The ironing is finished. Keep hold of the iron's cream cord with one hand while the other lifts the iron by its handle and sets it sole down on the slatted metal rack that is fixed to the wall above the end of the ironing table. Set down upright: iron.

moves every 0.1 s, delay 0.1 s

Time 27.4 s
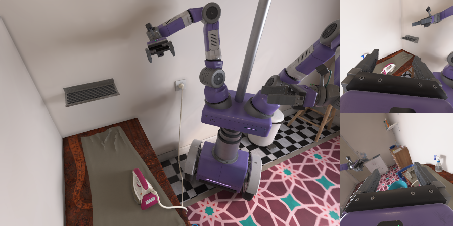C539 R492583450520507402404523482094e550556521 L580590388403510521523526594094e662559442

hold
R498506495501499501500 L497507497501499498500
R494515488504498503497 L493519492503498495497
R490525480506496504500 L488532486505497491500
R487533474507495505495 L485541481506496489494
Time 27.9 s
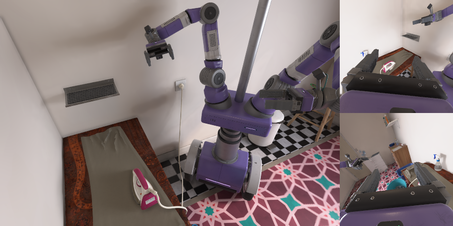C539 R490587447522512403404520481094e547556519 L578596386403515520523522595091e661559440

R485538471508495506500 L484547480506496487500
R485539470509495507500 L484549480507495487500
R486540471509495507500 L485550481506495487500
R486541471509495506496 L486551483505495487496
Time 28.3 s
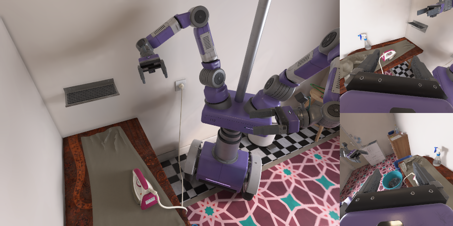C539 R484604434528525407404514475089e534557511 L571616377406531516519508598088e656563429

R485541472509495506500 L486551484505494487500
R485541472509495507500 L487551485505494488497
R485540472508495507500 L488552486504494488500
R485541473508495506496 L488552488504494488500
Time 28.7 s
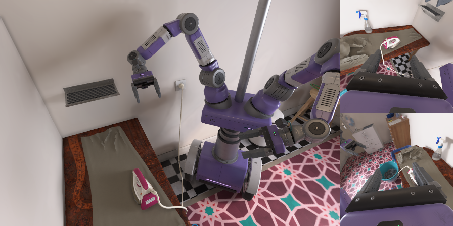C539 R477622422532540414406509468085e520562499 L565639370412547512512498599081e649569418

R485542474508495506500 L488552489503494489500
R486542474508495506500 L489552490502495489495
R486541473508495506500 L489553492502494489500
R486541473508496506496 L489553493501494490497
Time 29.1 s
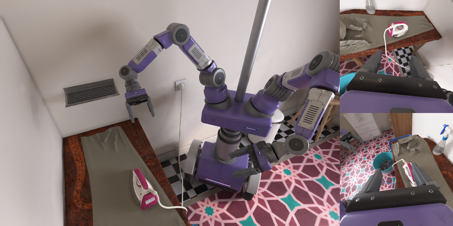C539 R471640410535553423408505461081e509570487 L560662366421561507503492600076e639576409

R486542474508496506500 L489553494501494491500
R485542475508495506500 L489552495500493491497
R486541476508495506500 L488552497499493492500
R487539477507496506500 L487552499499493493497
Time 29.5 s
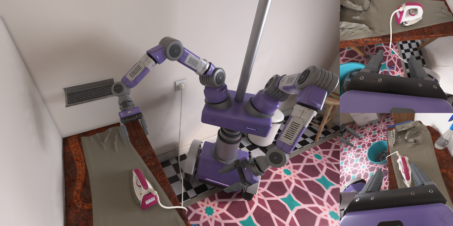C539 R464659399536565433411502454077e501582473 L555686363430571501492491599070e629586402

R489532481506497505500 L487551500499492494500
R491524485504498504497 L486550502498492495496
R495514491502499503497 L487542503498493496500
R498506497 L491529503498495498500e506529488
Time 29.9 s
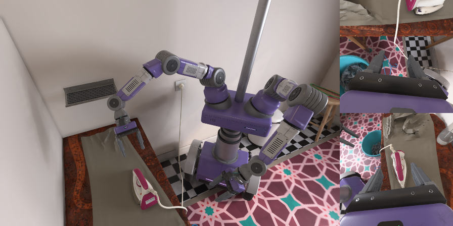C539 R460672391534572440413500450077e497595462 L549708364436577492481494598063e623601395

R500500500501500500497 L493521504499496499500e517531487
R500500501 L494520506500497498500e535546483
R500500500500500500500 L494518502499497499500
L491523502498494500497
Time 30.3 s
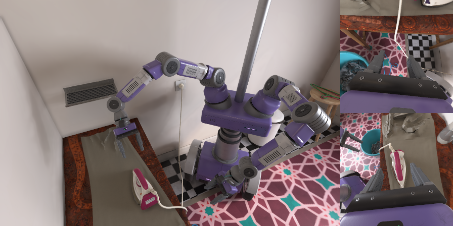C539 R460672391534573441413500450074e497596461 L546718366439579488475496597063e631617389

L485535508497492500500
L481543512496489501500
L480544516496487503496
L480540520496487504492
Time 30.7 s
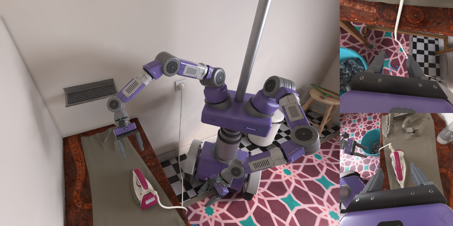C539 R460672391534573441413500450074e497596461 L539734370441578477463499593056e637645388

L480536523496487505500
L483531523497488505500e487547523
L487523520498490505500e485529517
L492514514498494503500e489515510
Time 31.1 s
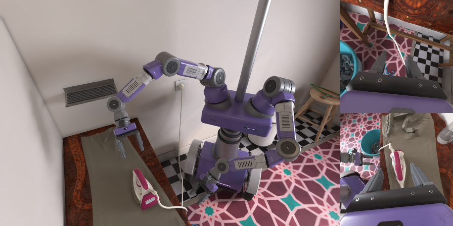C539 R460672391534573441413500450074e497596461 L532748379442572462446500584052e634672397

hold
L499501502500500500497
L499500501500500500497
hold
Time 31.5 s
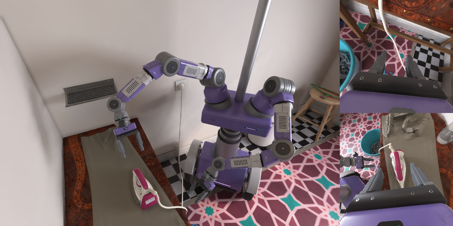C539 R460672391534573441413500450074e497596461 L530751381442571459443500582052e631675399

hold
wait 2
R500502500 L500502500
R500509500e500508500 L500509500e501508500
R500517500e500517500 L500518500e501517500
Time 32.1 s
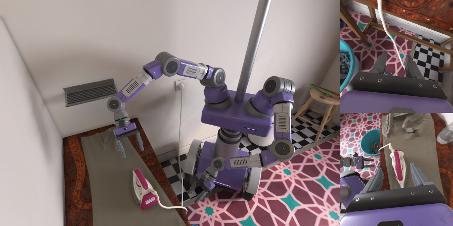C539 R460672391534573441413500450074e497596461 L530751381442571459443501582049e630676400

R500524500e500523500 L501524500e501523500
R500525500e499524500 L500525500e501524501
R500524500e499523500 L500524500e500523501
R500520500e500520500 L500520500e501520500
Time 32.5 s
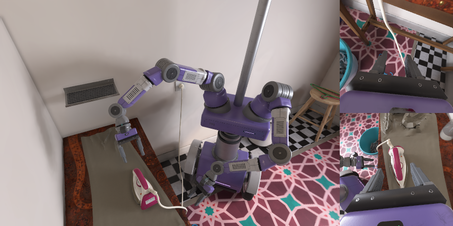C539 R460682391534573441413500450074e496606461 L530761382442571459443501582049e630685400

R500513500e501516501 L500513500e502516498
hold
hold
hold
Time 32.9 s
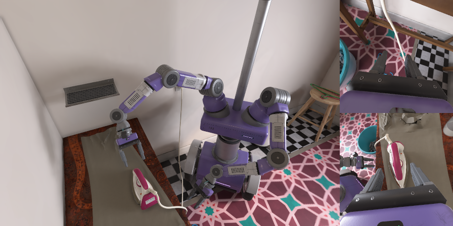C539 R460688391534573441413500450074e497612462 L530767381442571459443501582049e631692400

hold
hold
R505510491500500500496 L493508500503497502500e490502503
R510520483500500500489 L485516500506494504495e481504506
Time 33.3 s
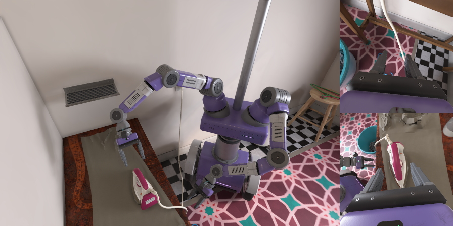C539 R460688391534573441413500450074e497612462 L530766381442571459443501582049e631691400

R513526478 L482521500507492505500e475505508
R513526478500500500488 L482520500507492505500e473503509
R512523479 L483518498505495503500e473501510
R509520483 L485518495503497501500e474501511
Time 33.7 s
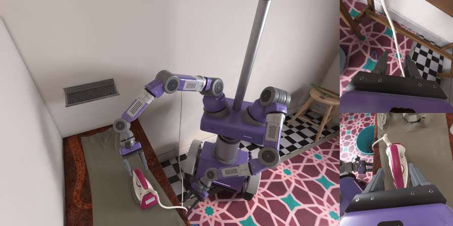C539 R465698382534573441413500450062e497618456 L523774381442571460435489575044e621693403

R507517486 L487517493501499501500e472497510
R507515488 L488514493e471493509
R504509493 L493507495e481494505
R501503498
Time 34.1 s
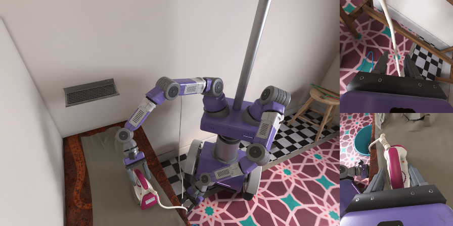C539 R468706376534573441413500450062e497624451 L517782379441571460433486573044e608692408

hold
R501500500500501500460 L500501500500500500460
R500500500500501500460 L500501500500500500460
R500500500500500500460 L500500501500500500460
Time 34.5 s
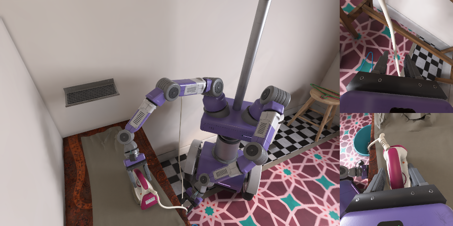C539 R469706375534573441413500451062e497624451 L516782378441571460433486573044e607691408

R500500500 L500500500500500500464
hold
R500500500500500500460
R500500500500500500466
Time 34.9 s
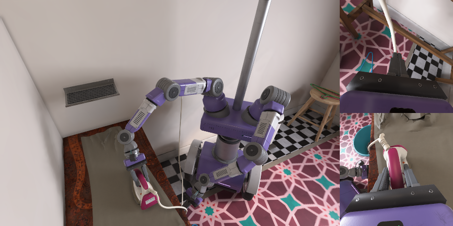C539 R469706375534573441413500451034e497624451 L516782378441571460433486573000e607692408

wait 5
L500500500500500500534
hold
hold
hold
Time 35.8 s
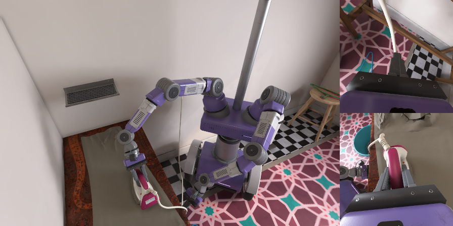C539 R469706375534573441413500451032e497624451 L516782378441571460433486573002e607692408

hold
hold
L497501496
L492503489e479493508
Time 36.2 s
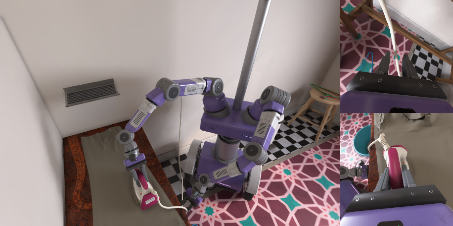C539 R469706375534573441413500451032e497624451 L516782378441571460433486573034e607692408

L490504485e469489512
L491502486e469489515
L493501490e472491516
L495499494e482494510
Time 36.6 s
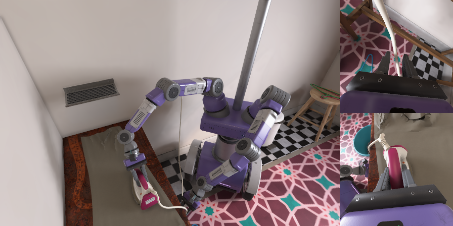C539 R469706375534573441413500451032e497624451 L513784373441570460433486573034e596688413

L499499497e494497503
L501500499e499499500
L500500500500500499466
hold
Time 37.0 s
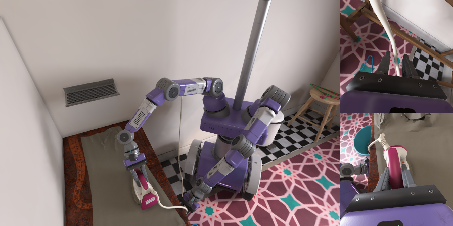C539 R469706375534573441413500451032e497624451 L511783371441571460433486573034e592687416

hold
hold
hold
hold
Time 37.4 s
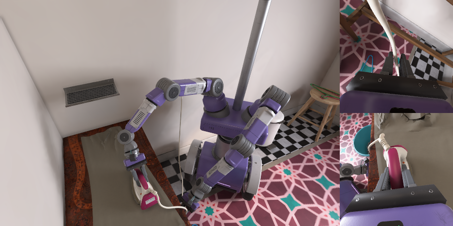C539 R469706375534573441413500451032e497624451 L511784371442571460433486573014e591686416

hold
hold
hold
hold
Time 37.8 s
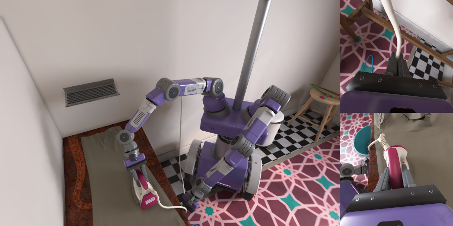C539 R469706375534573441413500451032e497624451 L511784371442571460433486573008e591686416

hold
R500499500 L500499500
R500495500e500494500 L500495500e502496499
R500488500e500487500 L500488500e502489500
R500478499e501479500 L500480500e501481499
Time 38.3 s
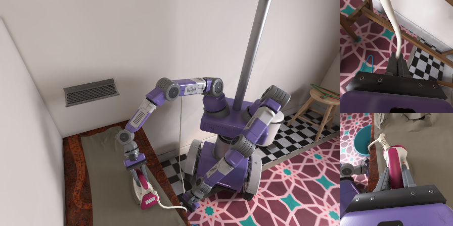C539 R469706375534573441413501451032e497624451 L511783371442571460433486573008e592686416

R500470499e501475501 L500474500e500473496
R500470500e501474502 L501475500e500473496
R499473501e501476501 L501477500e500477498
R499476501e501477500 L500479501e501479500
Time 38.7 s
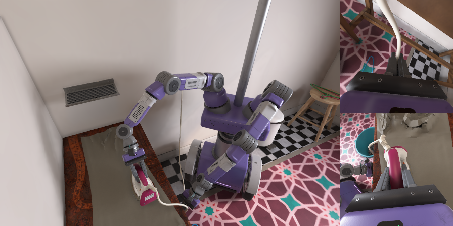C539 R469696375534573441413500451032e498614451 L511773371442571460433486573008e592675414

R500477500e500478500 L500479500e500480500
R501477500e500478501 L500479500e500480500
R500477501e500478501 L500479500e500479500
R499480501e500480500 L500481499e500483502
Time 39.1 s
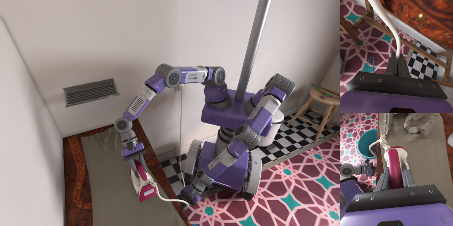C539 R469687375534573441413501451032e498605451 L511764372442571461433486573008e592666414

R499486501e499486500 L500487498e500491506
Le500497504
R500498501
hold
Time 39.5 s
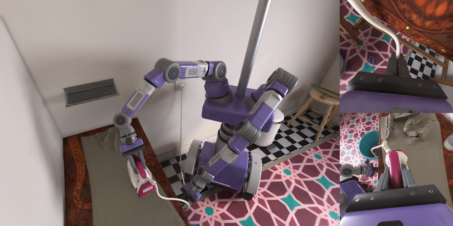C539 R468681375534573441413500451032e497599451 L512760373442572461434486573008e591662416

hold
hold
R500491501 L508487499
R499484501500501501500 L516479503
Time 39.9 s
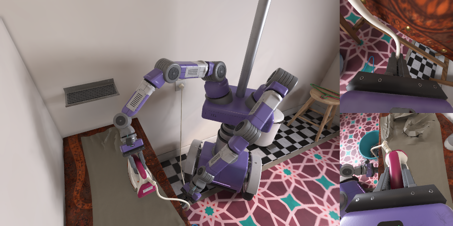C539 R468682375534573441413500451032e497600451 L512760373442572461434486573008e591662416

R498476502499503501500 L523470506498500502500
R496471504499504500500 L525463509498501502500
R491465507499507499500 L521458513499503502500e521456472
R487461509499511499500 L514451510498504502500e515453479
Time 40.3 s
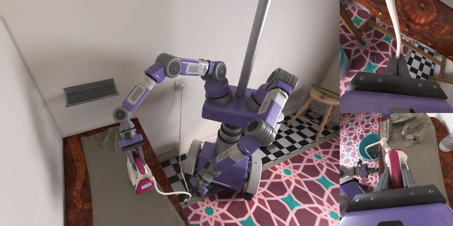C539 R467673376531572439411500454032e499593453 L521749376441570460434486574007e600648402

R483459513498514500500 L504448507497505502500e512456485
R481461515498516500500 L495448504497506503500e507461491
R478463516497518500500 L485451502497507504500e503464496
R477466517497518500500 L478453501496507504500
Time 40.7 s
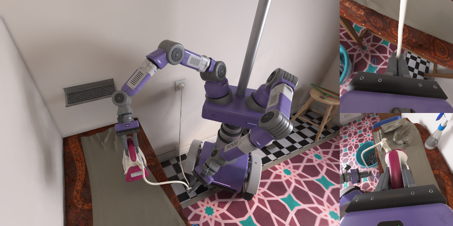C539 R460657381519571432404500473032e502580461 L523727379436566462440487579007e606629395

R477470519498518500500 L474456502496506503500
R477472520498518500500 L472458502496506503500
R477474521498519500500 L470459504496507504500
R476476522499519500500 L469460505496507504500
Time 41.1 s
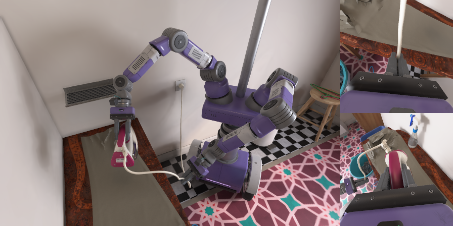C539 R450644388500568427400500500032e505570469 L512708379429561465448489585007e603616396

R476477522499518500500 L469461507497506504500e488481510
R475478524499518501500 L468461509496506504500e486481512
R475478526499519501500 L467462512496506504500e486483513
R475479526499519500500 L468462514496506504500e486485513
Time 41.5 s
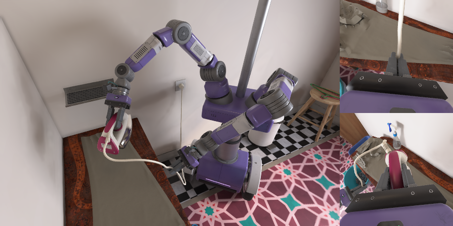C539 R440635398479567429404500528032e510564476 L498691382423555469458491590007e598607400

R474481528500518500500 L470464519496507504500e488485513
R473481529500518500500 L471463522496507504500
R472481532500519501500 L471463526496506504500
R472483533500518501500 L471465530497506504500
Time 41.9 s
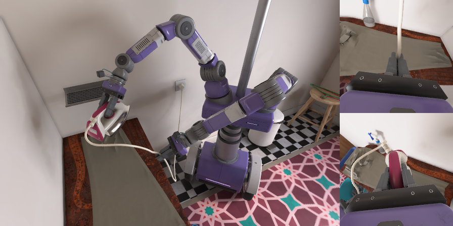C539 R428627410460567437415501553032e513559479 L484675390417549474467494594007e593600407

R471484535500518501500 L472466533497506504500
R470486536500517500500 L473468535496506504500
R472487537500516500500 L473470537496505504500
R471488539500515501500 L472473539497505503500
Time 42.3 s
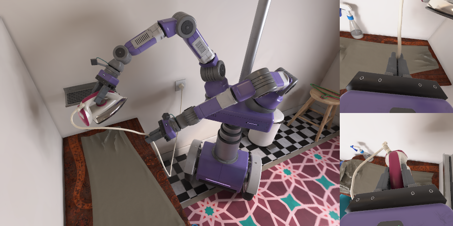C539 R415621425445567449432501574032e515558480 L472660404412544480476497597007e586594415

R471490539500513501500 L472477540498504503500
R471492541500512501500 L472480541498504503500e479494535
R471493542500510500500 L472484543498503502500e478497538
R471495543501508500500 L472487545498502502500e479502539
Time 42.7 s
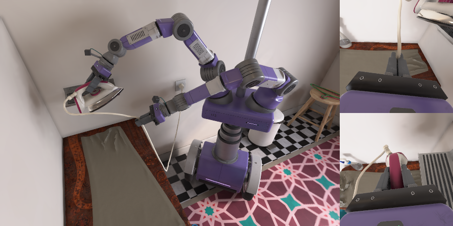C539 R403618442436566461448501585032e512560479 L459650422410540484483499598007e578591429

R471497544501507501500 L471492544498502502500e478508542
R472499543500505501500 L472497543
R474499540 L475500539
R478501536 L478503534
